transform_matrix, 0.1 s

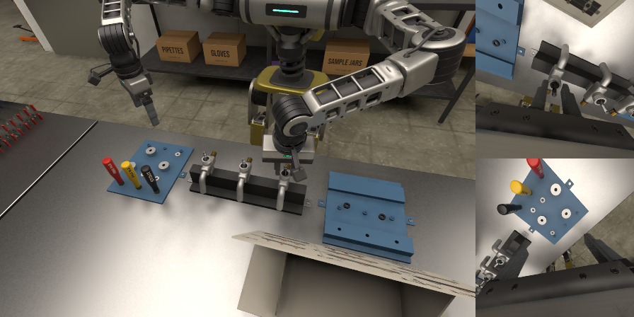R 454 -303 1056, 0 0 -100, -47 -88 0, 110. L 471 123 984, -18 -6 -98, 30 -96 0, 26. Base. Camera 896 223 1498, -60 -33 -73, -40 91 -8
right matrix: 0.883 -0.470 0.001 0.454 -0.470 -0.883 0.003 -0.303 -0.001 -0.003 -1.000 1.056; gripper: 0.110
left matrix: 0.937 0.296 -0.185 0.471 0.289 -0.955 -0.060 0.123 -0.195 0.003 -0.981 0.984; gripper: 0.026
base: 0.000 0.000 0.000

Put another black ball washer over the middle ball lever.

right matrix: 0.884 -0.468 0.001 0.454 -0.468 -0.884 0.004 -0.303 -0.001 -0.004 -1.000 1.056
left matrix: 0.937 0.296 -0.185 0.471 0.290 -0.955 -0.061 0.123 -0.195 0.003 -0.981 1.003
